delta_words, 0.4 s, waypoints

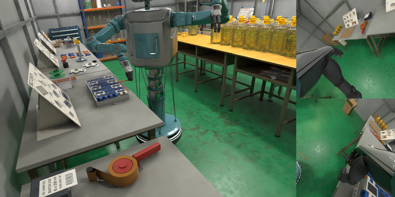R -170 482 1326, -8 98 16, 41 18 -89, 10, tips 18 29 106, 17 65 108, 7 43 74. L 374 176 1232, 0 100 0, 10 0 99, 96, tips 15 26 116, 21 -120 116, 4 -119 117. Base. Camera 1365, -3 43 90, 100 8 0

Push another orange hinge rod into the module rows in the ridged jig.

R left 28 up 1 near 14 tipaway 0 open 1t500499500i500500500m500500500 L right 0 tipaway 0t500500500i500500500m500500500
